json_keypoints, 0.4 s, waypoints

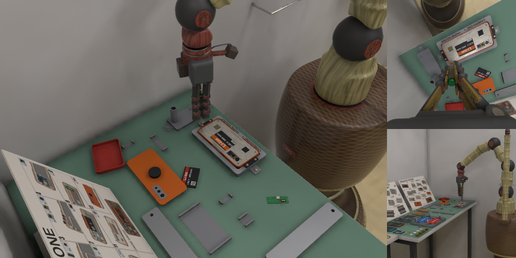R 512 -61 947, -1 0 -100, 28 96 0, 10. Base. Camera 843 512 1567, -33 -61 -72, -86 51 -4
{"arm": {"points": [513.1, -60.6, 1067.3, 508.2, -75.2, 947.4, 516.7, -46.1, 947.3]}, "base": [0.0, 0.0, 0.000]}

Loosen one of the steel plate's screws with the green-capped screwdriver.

{"arm": {"points": [512.5, -61.6, 1067.5, 501.4, -64.8, 947.7, 520.3, -58.1, 947.4]}, "base": [0.1, -0.2, 0.000]}
